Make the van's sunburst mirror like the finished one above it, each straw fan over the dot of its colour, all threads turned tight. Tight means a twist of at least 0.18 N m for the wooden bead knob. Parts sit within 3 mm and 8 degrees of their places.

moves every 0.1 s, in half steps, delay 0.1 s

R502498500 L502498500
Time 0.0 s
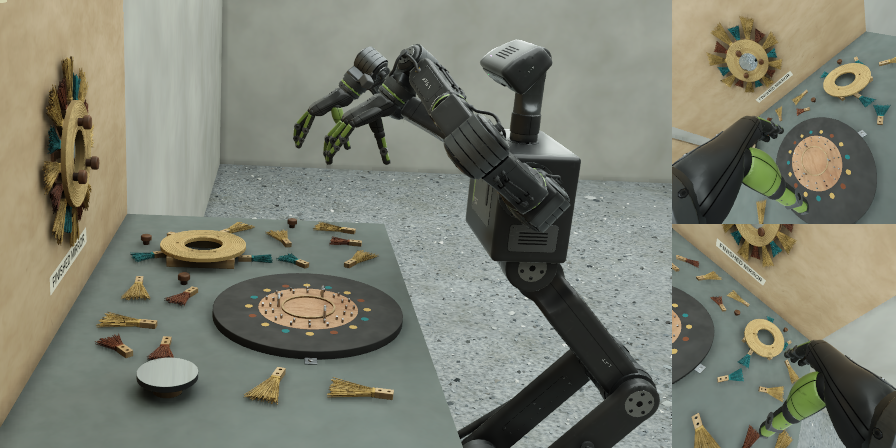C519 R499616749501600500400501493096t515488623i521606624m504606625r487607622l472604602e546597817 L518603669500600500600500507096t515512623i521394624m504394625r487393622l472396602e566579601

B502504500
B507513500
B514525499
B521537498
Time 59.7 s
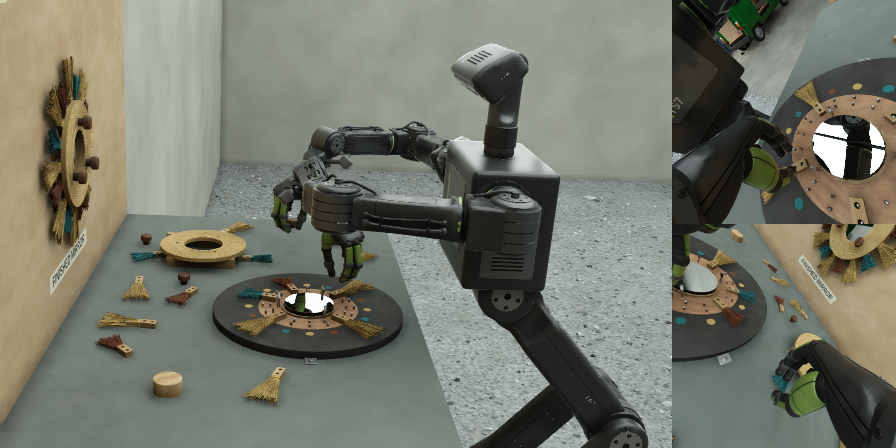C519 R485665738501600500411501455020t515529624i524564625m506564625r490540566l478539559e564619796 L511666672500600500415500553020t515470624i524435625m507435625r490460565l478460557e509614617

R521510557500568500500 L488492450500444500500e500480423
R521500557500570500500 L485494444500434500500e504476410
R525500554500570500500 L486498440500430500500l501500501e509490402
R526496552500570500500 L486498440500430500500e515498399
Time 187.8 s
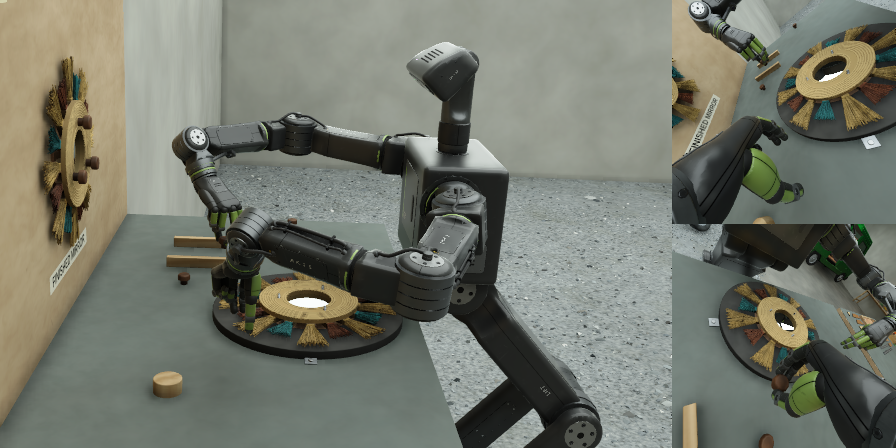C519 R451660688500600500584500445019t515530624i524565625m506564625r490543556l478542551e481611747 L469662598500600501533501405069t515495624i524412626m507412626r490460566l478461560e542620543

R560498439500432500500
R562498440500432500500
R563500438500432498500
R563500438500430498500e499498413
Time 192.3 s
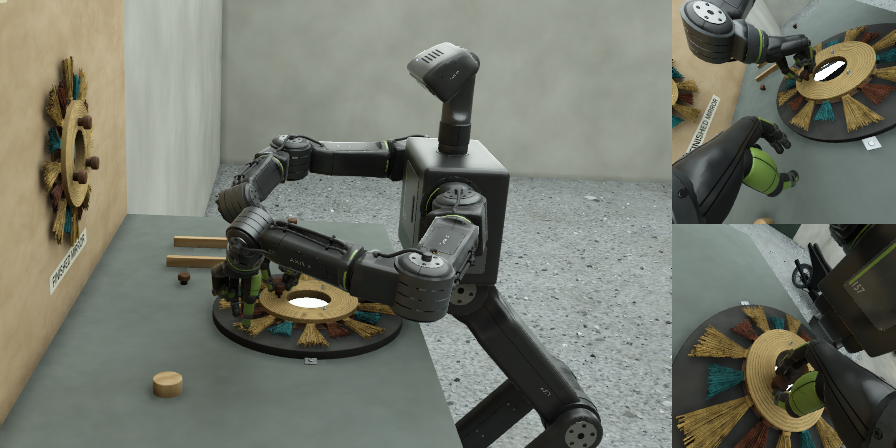C519 R481671656501600500582499558019t515531624i524565625m506564625r490543556l478542551e481615708 L469662598500600501532501405034t515478625i524429625m506429625r490460566l479461560e541620543

R506500501
R506500503
R505500505
R503500506
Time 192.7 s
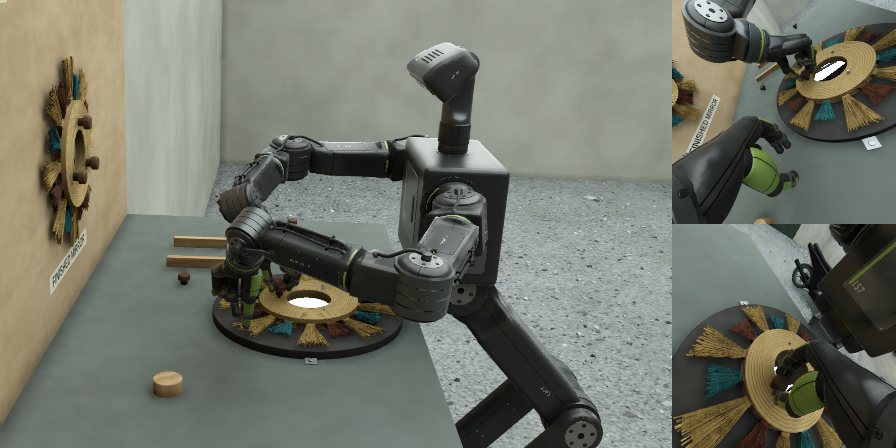C519 R482671656501600500582500558019t515530624i524564625m507564625r490543556l478542551e481615709 L468662598500600501533501405034t515478625i524429625m506429625r490460566l479461560e541620543

R501498506
R499498506
R498500502
R498500500
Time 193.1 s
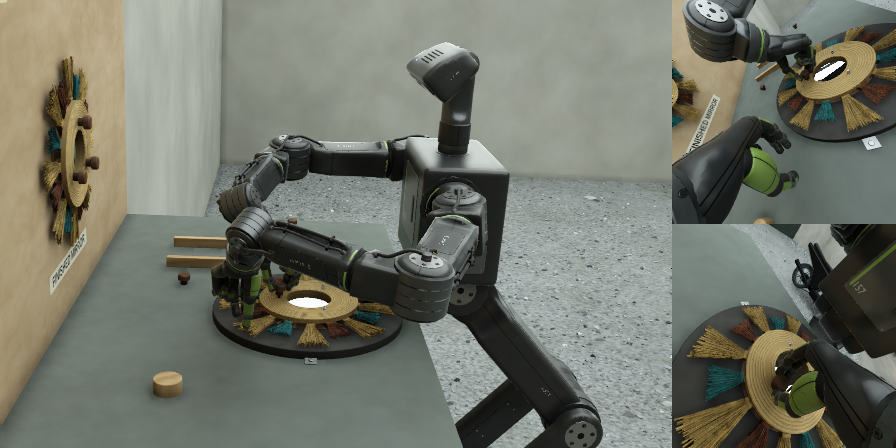C519 R481671657501600499582500558019t515530624i524564625m507564625r490543556l478542551e481615709 L469662598500600501533501405034t515478625i524429625m506429625r490460566l479461560e541620543

R500500500
R504500501
hold
hold
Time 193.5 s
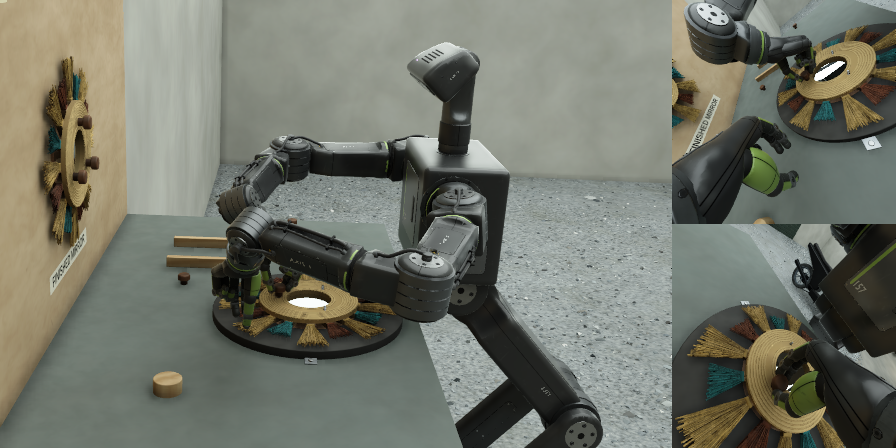C519 R481672656501600500582499558019t515530624i524564625m507564625r490543556l478542551e481615709 L468662598500600501533501405034t515478625i524429625m506429625r490460566l479461560e541620543

hold
hold
R502500500
R502502500
hold
R502498502
R502498500
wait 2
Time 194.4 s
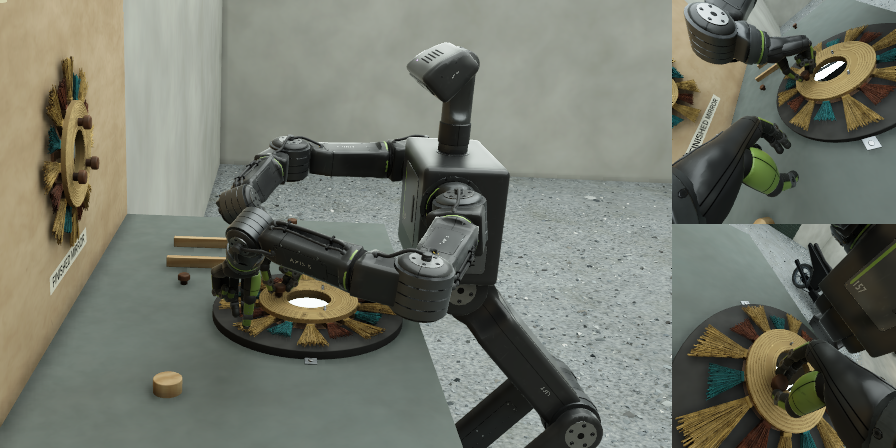C519 R481672656501600500582499558019t515530624i524564625m507564625r490543556l478542551e481616709 L468662598500600501533501405034t515478625i524429625m506429625r490460566l479461560e541621543

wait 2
R502500500500520502500
R500500500500546502500
R500502502500576500500e489510551
R500502502498600500500
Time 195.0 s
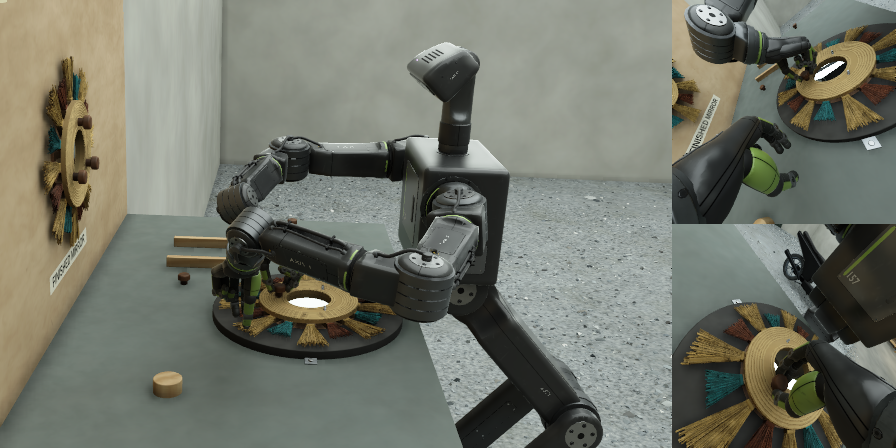C519 R481672656500600500592500538019t515530624i524564625m507564625r490543556l478542551e480617715 L469662598500600501533501405034t515478625i524429625m506429625r490460566l479461560e541620543

R500500502498612500500e490506593
R502500502498614500500
R502500502500614500500e504496607
R502500502500614500500e511480600
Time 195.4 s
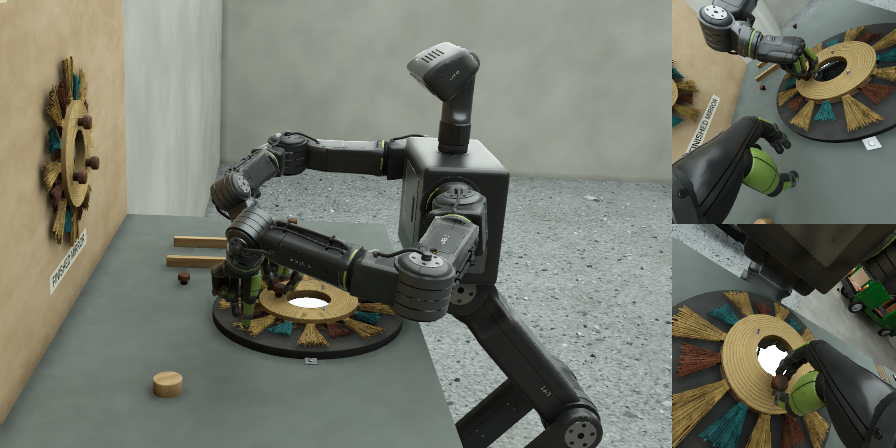C519 R481672657500600500591500459019t515530624i524564625m507564625r490543556l478542551e479617736 L468662598500600501532501405034t515478625i524429625m506429625r490460566l479461560e541620543

R502500502498614500500
R502500502498608502500e520448575
R502500502498590500500e519430543
R502500502498570500500t503516495i498491497
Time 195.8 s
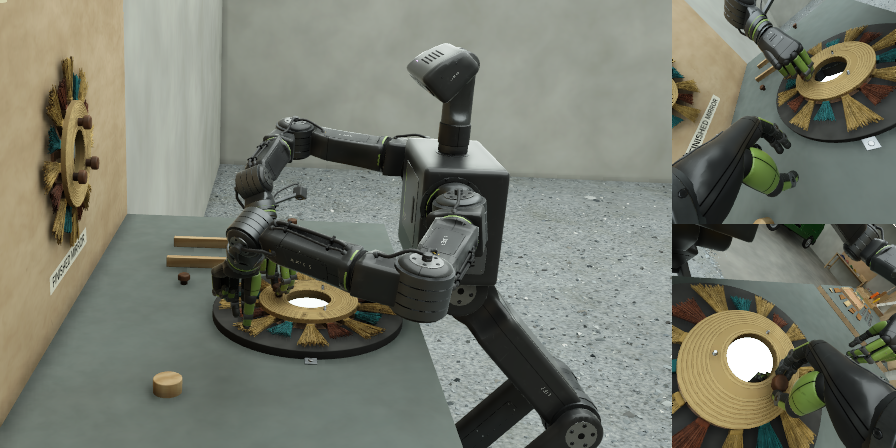C519 R481672657500600501534501406019t515530624i524564625m507564625r490543556l478542551e483606751 L469661598500600501533501405034t515478625i524429625m506429625r490460566l479461560e541620543

R502500502498560500500
R502500502500558500500
R504500503500556500500e512448485
R504500503500552500500e503490496
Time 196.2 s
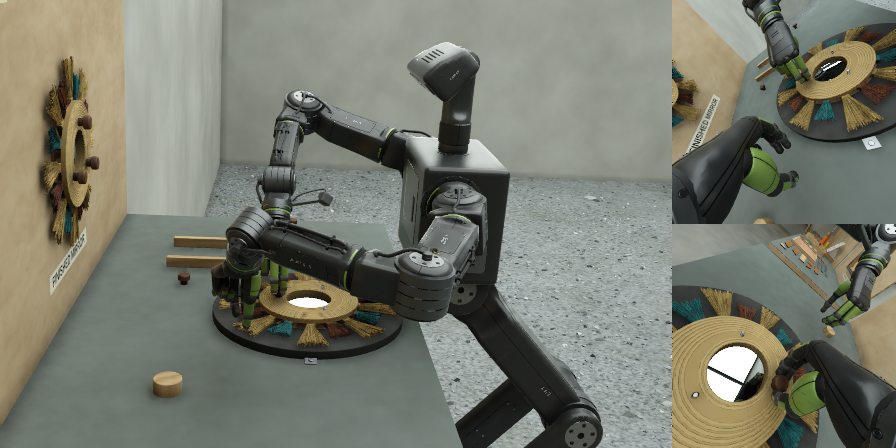C519 R481672657500600500490500401019t515530624i524564625m507564625r490543556l478542551e486593750 L469662598500600501533501405034t515478625i524429625m506429625r490460566l479461560e541621543

R504500501500552500500e491530505
R504500501500554500500e486552502
R504500501500568500500e481560487
R504500501500588500500
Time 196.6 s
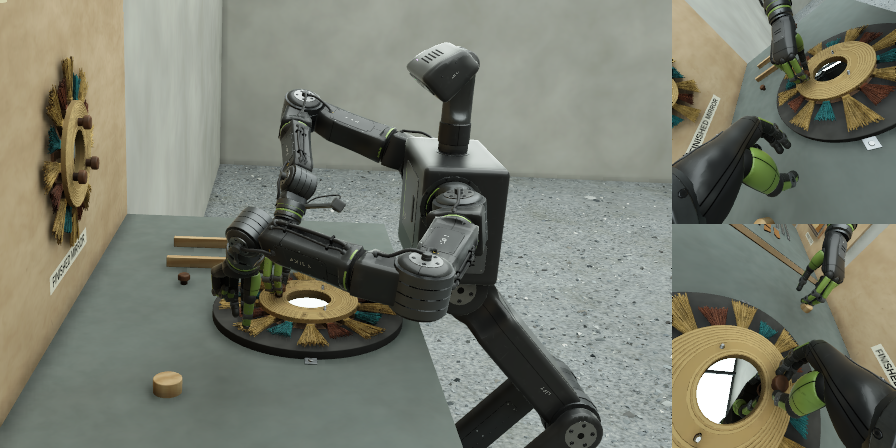C519 R482672657500600500452500412019t514530624i524564625m507564625r490543556l478542550e484601750 L468662598500600501532501405034t515478625i524429625m506429625r490460566l479461560e541621543

R504500499500604500500
R502500498500612500500e481508397
R502498498500614500500
R502498498500614500500e497502383
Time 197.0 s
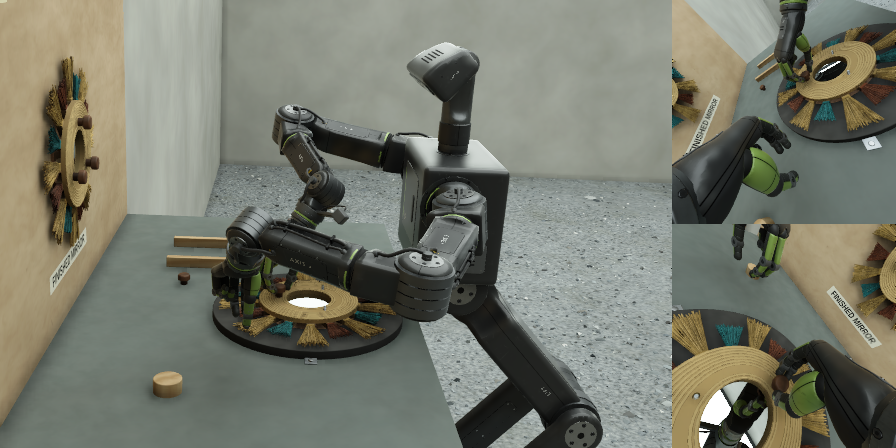C519 R482672657501600500405501469019t514530624i524564625m507564625r490543556l478542551e480604732 L469662598500600501532501405034t515478625i524429625m506429625r490460566l479461560e541620543

R502496498500604500500
R502494498500584500500t506516495i498492498
R504494499500556500500
R504494501502526500500
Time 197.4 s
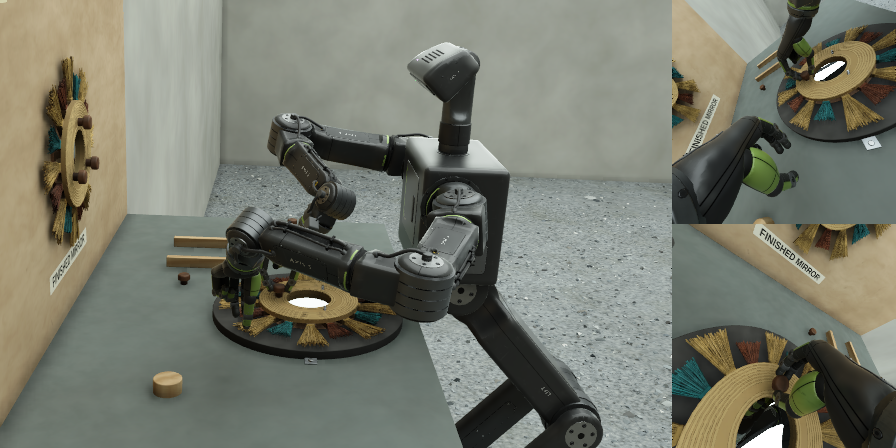C519 R481671656500600499407501536019t515531624i523563625m507565625r490543556l478542551e480607717 L468662598500600501533501405034t515478625i524429625m506429625r490460566l479461560e541621543

hold
hold
Rt503514496m499492497
R504498501500498500500t501507499i499496499m500496499
